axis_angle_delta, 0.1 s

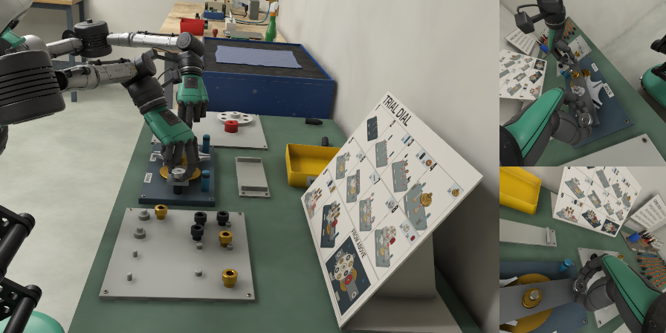R 546 -84 59, 1 2 -100, 78 -62 -1, 22, tips 17 28 124, 24 65 125, 7 65 125, -10 42 56, -22 42 51. L 549 173 60, 0 0 -100, -8 100 0, 22, tips 15 -28 124, 24 -65 125, 6 -65 125, -10 -43 56, -22 -42 51. Base. Camera 576 -1062 505, 11 91 -40, 99 -8 9

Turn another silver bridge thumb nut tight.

right position: -0.1 0.0 0.0; rotation: -0.01 0.01 -1.00 28.0; gripper: 0.7; thumb: 0.0 1.2 -0.3; index: -0.1 -0.7 -0.2; middle: 0.0 -0.6 -0.2; ring: 0.0 0.0 0.0; little: 0.0 0.0 0.0
left position: 0.0 -0.1 0.1; rotation: -0.01 -0.01 -1.00 28.5; gripper: 0.7; thumb: 0.0 -1.1 -0.3; index: -0.1 0.5 -0.1; middle: 0.0 0.5 -0.2; ring: -0.1 0.0 0.0; little: 0.0 0.0 0.0
base: 0.0 0.0 0.0
